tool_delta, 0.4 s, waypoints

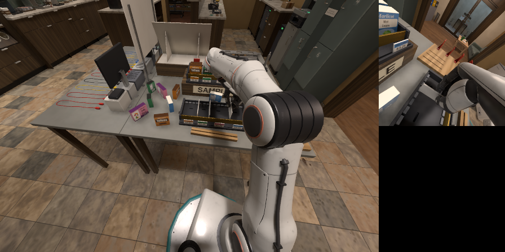R 248 502 571, 0 100 0, 99 0 -13, 0, tips 21 55 176, 34 75 178, 9 75 178, -14 61 79, -31 59 72. Base. Camera 582, 0 77 63, 100 0 0

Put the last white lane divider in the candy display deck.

R500500510500500500500t501512496i499494498m499493497r500501500l501500500
